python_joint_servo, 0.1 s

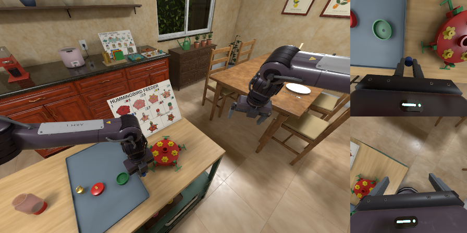R joints 133 53 -131 100 -73 8 155, 549 -341 283, 27 -11 -96, -38 -92 0, 110. L joints 92 33 -109 105 -72 -3 15, 433 120 87, -1 0 -100, 56 -83 -1, 21. Torso joints 780. Base. Camera 141 -7 678, 75 -5 -66, -7 -100 0
right.servo_j([2.328, 0.918, -2.291, 1.740, -1.275, 0.145, 2.699])
right.gripper.move(0.110)
left.servo_j([1.600, 0.577, -1.904, 1.831, -1.260, -0.054, 0.263])
left.gripper.move(0.021)
torso.move(0.780)
base.move(0.000, 0.000, 0.000)

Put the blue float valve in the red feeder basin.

right.servo_j([2.329, 0.919, -2.291, 1.741, -1.274, 0.145, 2.698])
left.servo_j([1.656, 0.396, -1.938, 1.604, -1.234, 0.064, 0.227])
left.gripper.move(0.017)
